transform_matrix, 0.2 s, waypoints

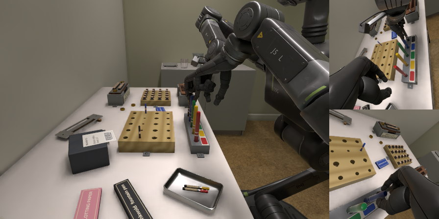R 412 -106 144, 0 0 -100, 61 -79 0, 9, tips 15 30 125, 15 64 126, 6 43 74, -10 40 66, -22 39 59. L 388 134 223, 0 0 -100, -58 81 0, 6, tips 15 -32 124, 16 -62 125, 6 -44 74, -10 -40 66, -21 -39 59. Base. Camera 522 641 402, 1 -92 -39, -100 -1 1
right matrix: 0.792 0.611 0.004 0.412 0.611 -0.792 0.003 -0.106 0.004 0.000 -1.000 0.144; gripper: 0.009; thumb: 0.015 0.030 0.125; index: 0.015 0.064 0.126; middle: 0.006 0.043 0.074; ring: -0.010 0.040 0.066; little: -0.022 0.039 0.059
left matrix: -0.814 -0.581 0.000 0.388 -0.581 0.814 -0.003 0.134 0.002 -0.002 -1.000 0.223; gripper: 0.006; thumb: 0.015 -0.032 0.124; index: 0.016 -0.062 0.125; middle: 0.006 -0.044 0.074; ring: -0.010 -0.040 0.066; little: -0.021 -0.039 0.059
base: 0.000 0.000 0.000

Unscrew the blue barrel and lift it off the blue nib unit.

right matrix: 0.961 0.278 0.003 0.411 0.278 -0.961 0.000 -0.105 0.003 0.001 -1.000 0.144; gripper: 0.004; thumb: 0.015 0.036 0.125; index: 0.015 0.059 0.126; middle: 0.006 0.044 0.074; little: -0.022 0.040 0.059
left matrix: -0.814 -0.581 0.000 0.388 -0.581 0.814 -0.004 0.134 0.002 -0.004 -1.000 0.223; index: 0.015 -0.062 0.126
